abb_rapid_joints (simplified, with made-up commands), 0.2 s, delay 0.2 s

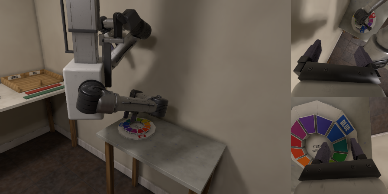R joints 75 -16 -106 94 -84 88 68, 232 157 837, -28 -26 -92, -68 73 0, 59. L joints 134 -14 43 137 40 111 -164, 130 374 1297, 50 -4 -87, -39 -90 -18, 94. Torso joints 465. Base. Camera 181 -1030 1534, 12 91 -41, 99 -11 5
T_ROB_R: MoveAbsJ [74.8,-15.9,-105.8,93.6,-84.2,88.0,67.6], v10, fine, tool0;
T_ROB_R: g_MoveTo 58.7;
T_ROB_L: MoveAbsJ [134.0,-13.8,43.3,136.6,39.6,111.4,-164.1], v10, fine, tool0;
T_ROB_L: g_MoveTo 94.0;
Set_torso [464.9];
Set_base [0.0,0.0,0.0];

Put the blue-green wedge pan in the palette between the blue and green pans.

T_ROB_R: MoveAbsJ [82.8,-8.1,-100.2,114.2,-89.8,84.7,79.6], v500, fine, tool0;
T_ROB_R: g_MoveTo 93.7;
Set_base [0.2,-0.1,0.0];
